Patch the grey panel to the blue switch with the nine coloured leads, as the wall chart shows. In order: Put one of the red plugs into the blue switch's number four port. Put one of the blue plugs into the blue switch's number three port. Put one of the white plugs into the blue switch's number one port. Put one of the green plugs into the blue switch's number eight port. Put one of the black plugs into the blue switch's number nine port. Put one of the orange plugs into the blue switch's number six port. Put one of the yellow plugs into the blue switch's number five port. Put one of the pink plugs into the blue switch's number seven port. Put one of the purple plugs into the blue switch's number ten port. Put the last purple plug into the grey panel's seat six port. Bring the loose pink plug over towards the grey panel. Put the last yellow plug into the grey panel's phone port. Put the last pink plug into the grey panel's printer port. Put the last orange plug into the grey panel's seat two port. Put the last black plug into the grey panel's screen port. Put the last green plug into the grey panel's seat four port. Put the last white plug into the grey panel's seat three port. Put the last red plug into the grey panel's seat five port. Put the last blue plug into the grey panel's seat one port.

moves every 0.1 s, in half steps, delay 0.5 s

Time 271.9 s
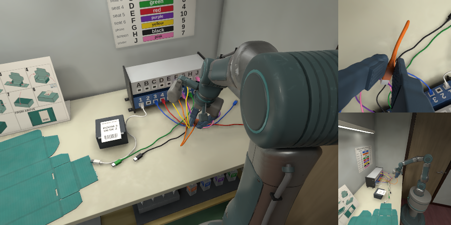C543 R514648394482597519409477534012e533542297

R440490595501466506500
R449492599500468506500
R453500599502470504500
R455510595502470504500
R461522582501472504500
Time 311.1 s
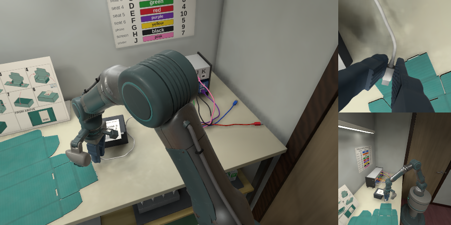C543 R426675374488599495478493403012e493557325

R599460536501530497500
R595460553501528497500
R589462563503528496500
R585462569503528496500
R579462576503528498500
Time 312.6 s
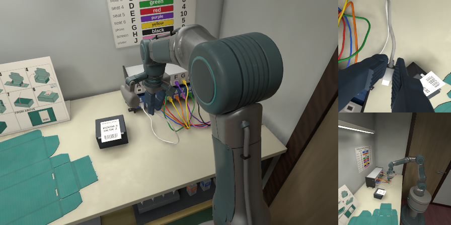C543 R479643408490599506423496437012e520548322

R497534558504516500500
R495528543504512500500
R495518530
R494510523500502500500
R498504512
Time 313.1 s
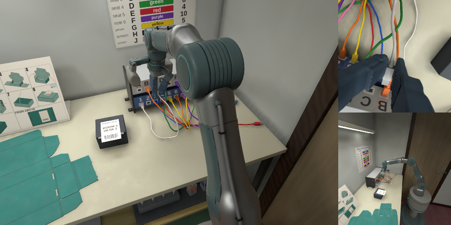C543 R481646436494599508409498458012e515560344

hold
R501498498502500501500
hold
hold
hold
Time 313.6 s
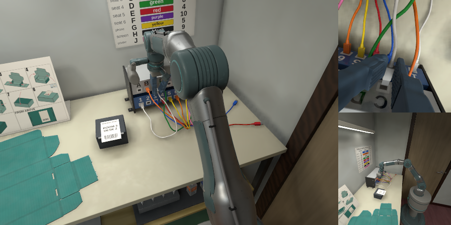C543 R480653448495599510406499467012e513568353

hold
hold
R499496497
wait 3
R502498501499500504500
R501500504499502508500
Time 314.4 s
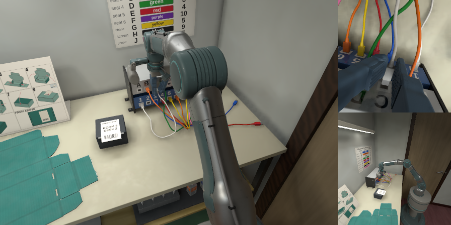C543 R479653449495599511406499467012e512568354

R500500506
R498498506
R497496508
R497498508
hold
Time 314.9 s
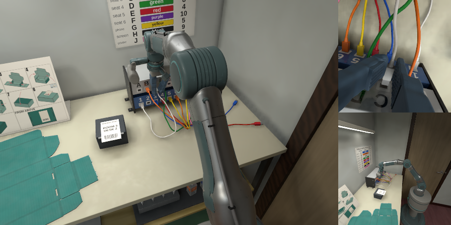C543 R479653449494599510406498467012e512568354

hold
R497498509
R494498519502500501500
R492498525504500501500
R494498525
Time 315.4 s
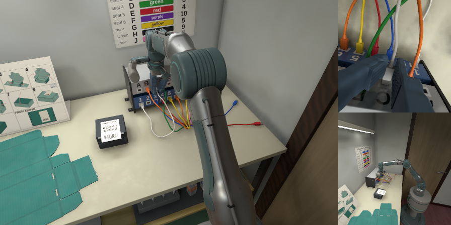C543 R478654451491599510406495468012e513570356

R494498525
hold
R498498512
R500498506
R502498501504500501500
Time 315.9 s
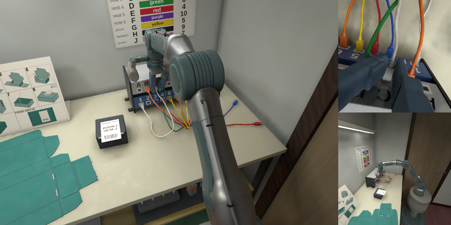C543 R478654452492599509405495468012e512572358

R503498497502500501500
hold
hold
R504498495
hold
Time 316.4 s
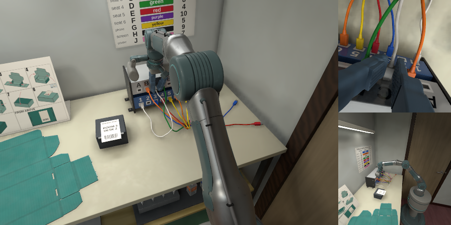C543 R477654453491599509406495467012e512573359

hold
R504498495498502499510
R502498494498502499503
R502494494500500500500
R504484495
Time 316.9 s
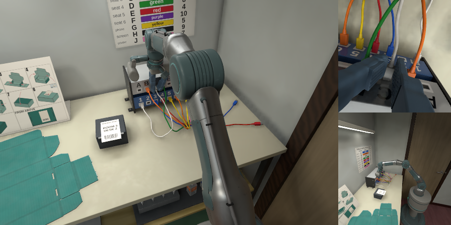C543 R477654453491599510406495467012e512572358

R503470492500502500500
R516460484500508500500
R538456475499516502523
R563464467499526502500
R579480464499532502500
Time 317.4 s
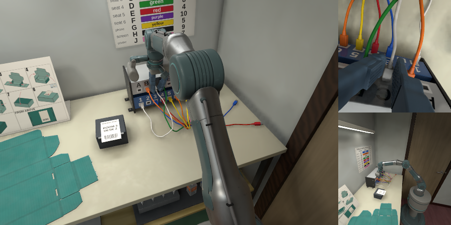C543 R478653453491599510406495467016e512572357

R587492468499536504500
R589496471499536504500
R592498476500536502500
R592500477498536502500
R593502479498538502500
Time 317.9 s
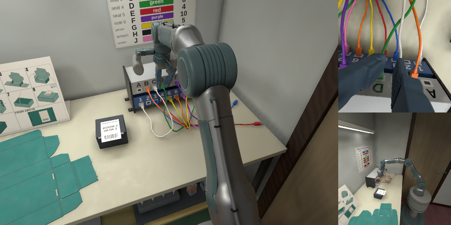C543 R487644447492599511402494481022e516565351

R594504481500538502500
R594504482500536502500
R594502481501536502500
R593502481501536502500
R592502481500536500500
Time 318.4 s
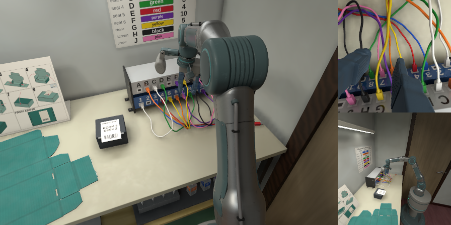C543 R511644441492599513402490514039e527557342

R594504482500536500500
R594502482501536502500
R593502480503536501500
R592504481503536500500
R587510480501538501500
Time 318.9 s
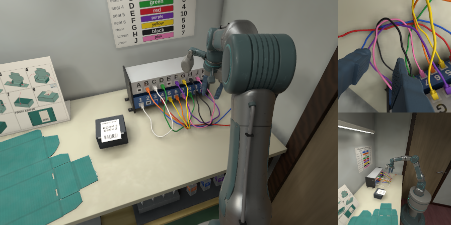C543 R536646436494599515412487546039e535554336

R585514481501538501500
R579524483503536500500
R573534484503536500500
R564546484503536499500
R559552486503536499500
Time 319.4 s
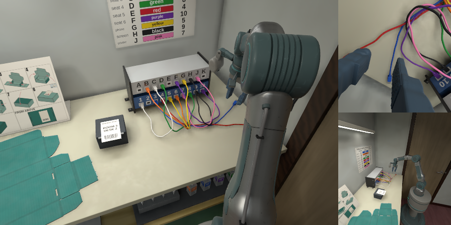C543 R561648432498598518433485573039e543552333

R552560486502536501500
R545562487502532501500
R533550489502524499500
R518532492502516499500
R507514495
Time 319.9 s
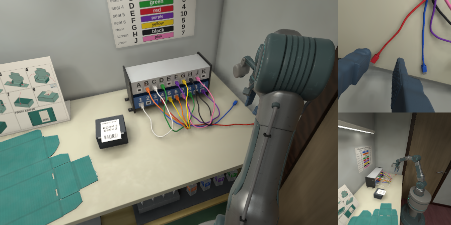C543 R580657428503598520461483590039e549554333

hold
hold
hold
R498496498500502500500
R498498500500502500485
